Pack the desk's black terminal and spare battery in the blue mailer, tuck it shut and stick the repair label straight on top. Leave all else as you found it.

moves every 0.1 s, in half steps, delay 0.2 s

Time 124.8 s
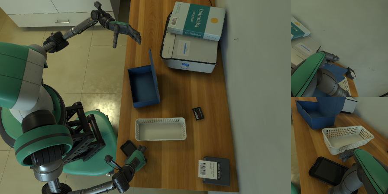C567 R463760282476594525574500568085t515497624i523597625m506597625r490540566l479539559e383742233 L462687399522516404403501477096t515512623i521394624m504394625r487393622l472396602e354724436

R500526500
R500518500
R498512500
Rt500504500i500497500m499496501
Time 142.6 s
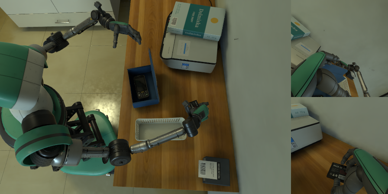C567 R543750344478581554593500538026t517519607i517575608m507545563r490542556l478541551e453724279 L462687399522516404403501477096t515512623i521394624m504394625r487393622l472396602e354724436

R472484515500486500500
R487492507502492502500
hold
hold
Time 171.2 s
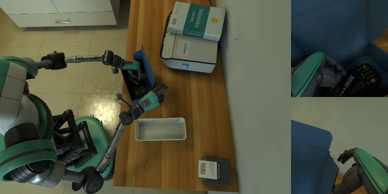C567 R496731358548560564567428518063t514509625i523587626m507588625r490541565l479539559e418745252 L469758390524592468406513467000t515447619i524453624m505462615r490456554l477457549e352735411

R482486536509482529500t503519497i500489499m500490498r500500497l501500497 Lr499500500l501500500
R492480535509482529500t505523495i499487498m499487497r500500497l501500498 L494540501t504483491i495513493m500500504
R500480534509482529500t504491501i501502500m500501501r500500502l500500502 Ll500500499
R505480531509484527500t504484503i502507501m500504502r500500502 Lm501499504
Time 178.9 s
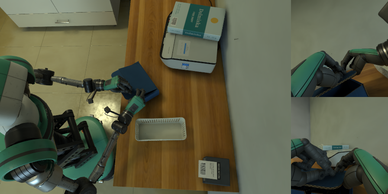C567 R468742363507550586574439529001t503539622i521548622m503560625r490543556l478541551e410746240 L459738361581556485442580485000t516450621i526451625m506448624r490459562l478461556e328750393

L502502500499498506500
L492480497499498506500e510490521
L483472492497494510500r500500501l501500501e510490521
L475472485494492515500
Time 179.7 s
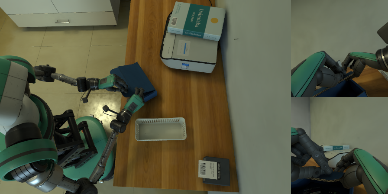C567 R467739363506551586575441530000t505539622i522549622m503558625r490543556l478541551e411745239 L454731359576564487435573479000t515452622i525452625m506450626r490459562l479461557e331748398

L500500500500500500500
Rt511528487 Lt502494498i498505498m500507497r500500499l500499499
Rt509520492i500497498m499490495r499500499l500501499 Lt502493497i498506497m500507496
Rt509519493 L486496499500498504500t502497499i499503498m500505497r500500497l500500498
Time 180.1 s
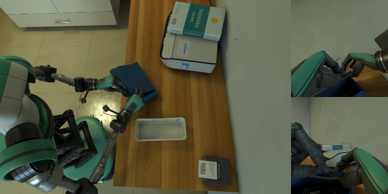C567 R467739363506552585575441531000t506539622i522550622m506558625r490543556l478541551e411745239 L453730358574567488433571478000t514452622i523451625m506449626r490459562l479461557e332748397

L470490495497498510500t500504501i501500500m500501499l500500498
Rt509520492 L460506502495496514500i501499500r499499498l500499498
Rt509523490i499495498m499489494 L454536515495496514500t500504501l500499499
Rt510527488i498494498m499487494 L461566528497498510500t500503501i500504499m499504499r500500501l500500501
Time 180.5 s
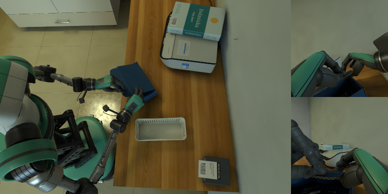C567 R467739363506552585575441531000t506539622i523550622m506558625r489543556l477542550e411745239 L450729358572569488431568477000t514452622i524452625m506449626r490459560l479460554e331748398

Rt510529486m499486493 L474588537t501500500i499504498m499507497r500500502l501501502
L491596543i499503499m499510496e443482510
Ri499493497 L503590545500502502500t502498500i499499500m500509496r500500502e465484512
Rt509528487i499491495 L514564544500506500500t502496499i499500500m500505497r500500501
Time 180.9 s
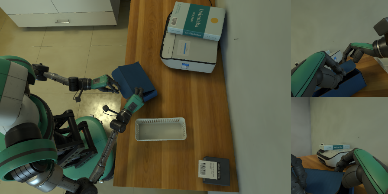C567 R467740363506551586574441530000t505539622i522550622m506558625r489543556l477542550e411745239 L442739362568572487427564474000t513454622i524454624m505444628r490459560l478460555e318746399

L518548540500506500500t503494499i498501499m500507496
L519526532500508500500t503494498i499501499m500506496r500500499
L515510528500510502500t502501500i501498500m500503498r500500497l500499498
L516502524500512502500i501497501r500500498
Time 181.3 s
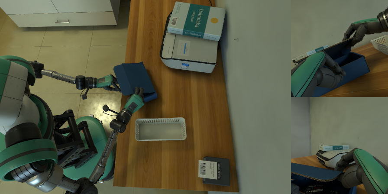C567 R467738363506551586575441530000t506540622i522551622m505558625r489543556l477542550e411745239 L444755371567573485426563476000t513455622i523454624m505448626r490459562l479460556e314743402

L516500524500512500500t502501500i501497501l500500499
L514500524500510500500i501497501m500502499
L512500521500508500500t502501500r500500501l500500501
Rt506528487m500486494 L501492508500508500500
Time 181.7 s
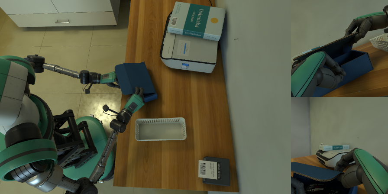C567 R467739363506552585575441530001t507539622i523552623m505558625r489543556l477542550e411745239 L447756376565573480424563483000t513456622i523453625m506448626r490459560l478459554e317738410

L485480492500508502500i501497501
L470458475500512502500
L460438460500514502500
L470420457500510504500
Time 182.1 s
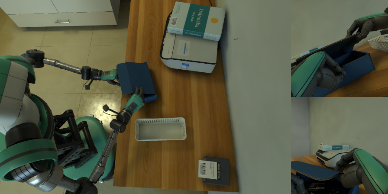C567 R468739363507552585575441530000t507540622i523552623m506558625r489543556l477542550e411745240 L447754378564573476423563487000t513456622i524453625m506448626r490459560l478459555e318733416

L490408461500506504500
Rt506525487 L504402464
L510402465e554480520
L528432467500498502500
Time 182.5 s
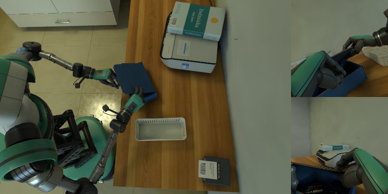C567 R467738363506551586575441530000t507541622i523553623m507559625r489543556l477542550e411745239 L441738369560574471421561493000t513457622i524452625m506448626r490459561l478459555e319724423

L549474471500496502500
L555502478
L546512485500496500500
L527512491
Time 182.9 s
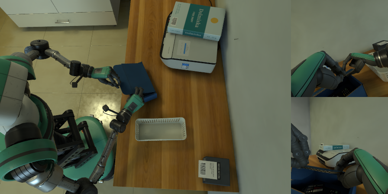C567 R467739363506552585575441530000t506540622i523552622m507558625r489543556l477542550e411745239 L447724362560575472420560492000t513457622i524452625m506448626r490459561l478459555e332725423

L510506497i501499500
hold
hold
L493510493500486496500
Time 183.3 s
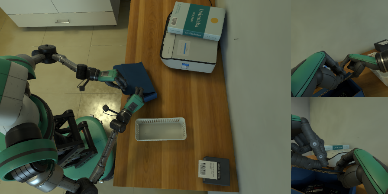C567 R467739363506552585575441530000t506540622i523552622m507558625r489543556l477542550e411745239 L453726360560575473421560491000t513457622i524452625m506448626r490459561l478459555e339730419

L487518489501474492500
Rt505523490i499492497m499488495 L487522491501480486500i501497501
Rt504517494i499496499m499491497 L488526495504492482500
L492532497506498483500t501501500
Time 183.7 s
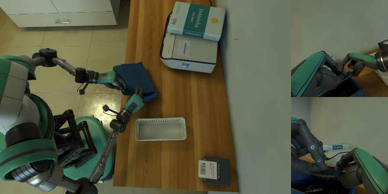C567 R467739363506552585575441531000t506540622i523551622m507558625r489543556l477542550e411745239 L452728359564574479423562483000t513457622i524453625m506448626r490459561l478459555e337735415

Rt504518493i499497499 L496536500506500483500
Rt504521492i499495498m499490496 L502536502504502484500t502491496i499504498m499507496
L506536505503500486500t502487495i497509496m499511495
Rt506523491i499495498m499489495 L511536507503500488500t502492498i498505498m500508497r500500499
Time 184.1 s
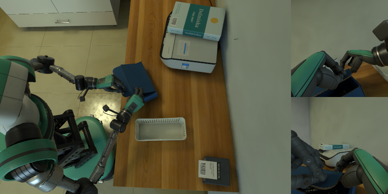C567 R467740363506552585575442531000t505539622i522551622m506558626r489543556l477542550e411745239 L451734359574565483433572483000t514456621i525452625m506448626r490459561l478459555e329742408

Rt507526489i499494497m499488494 L515534510503500492500t502499501i500501500m501505499r499500500
Rt508529487i499493497m500486493 L511524507500500496500t503498500i500496501m501503498r500500501l501501501e497508486
Rt509530486i499492496m500485493 Lt502496499i499498500m500504498
Lt502494498i498500499m500505497
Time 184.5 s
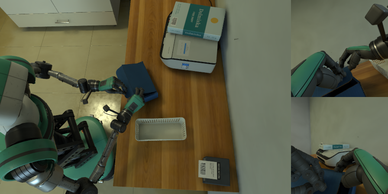C567 R468740363506552585575441531000t503539622i522550622m505558626r489543556l477542550e411745239 L453739360580558484440579485000t513456622i524455624m505449625r490459560l478459555e325746402

Ri498492497m498485493 Lt502493498i498503498m500507497
L506510503t502502501i500499500m500503499r500499497l500499498
L516516504r500499498
L526522505m500502500r500500499l500500499
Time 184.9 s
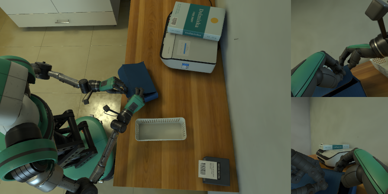C567 R468740363506552585575441530000t504540622i524549622m507558625r489543556l477542550e411745239 L453739360581557485441579485000t514454622i523452624m506448625r490459561l479460556e325746401

L527524507500500502500t502502500
L525520509i500500501r500500501
Rt511530486 L525516511
L523514510t501500500
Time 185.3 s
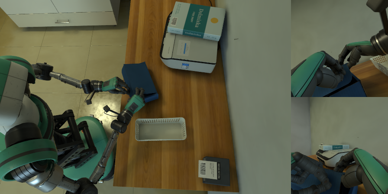C567 R468740363506551586575441530000t503539622i523549623m505558625r489543556l477542550e411745239 L456742361580557485441579485000t514456622i524450625m506450624r490459560l478460554e327747400

L519514508i500502499l500500501
Lm500496503
Lt500498499
hold
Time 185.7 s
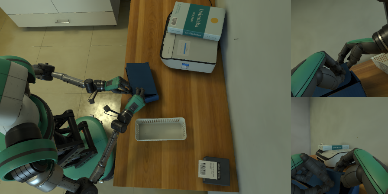C567 R469740363507551586574440530000t504539622i523550623m505558625r489543556l477542550e411745239 L459742362581557485441579485000t516459623i524450626m505454622r490458560l478460554e329747400

L512510505500502502500m500494503l501500500
R494496501500500502500 L521510506500516502500t500498499
R496500502500502500500t515531485i497491495m500482491 L533510510500528502500
R488508501500502498500 L531514509498522502500t500498499i499501500m500493504
